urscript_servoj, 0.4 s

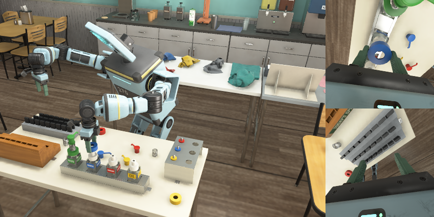R joints 137 48 -97 89 105 -100 41, 531 -302 251, 0 0 -100, 1 -100 0, 75. L joints 130 38 -102 72 -77 92 155, 603 289 187, -1 0 -100, -84 -54 1, 55. Torso joints 426. Base. Camera 1230 1304 1049, -65 -58 -49, -68 74 3
servoj([2.3884, 0.8411, -1.6931, 1.5590, 1.8257, -1.7400, 0.7136]) # right
rq_move(82) # right
servoj([2.2693, 0.6557, -1.7781, 1.2480, -1.3492, 1.6084, 2.7095]) # left
rq_move(127) # left
set_torso([0.426])
set_base([0.000, 0.000, 0.0000])

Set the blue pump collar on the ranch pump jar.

servoj([2.3881, 0.8407, -1.6931, 1.5579, 1.8260, -1.7400, 0.7132]) # right
servoj([2.2318, 0.6607, -1.7881, 1.2587, -1.3750, 1.5618, 2.7316]) # left
rq_move(135) # left
set_base([0.000, 0.000, 0.0003])
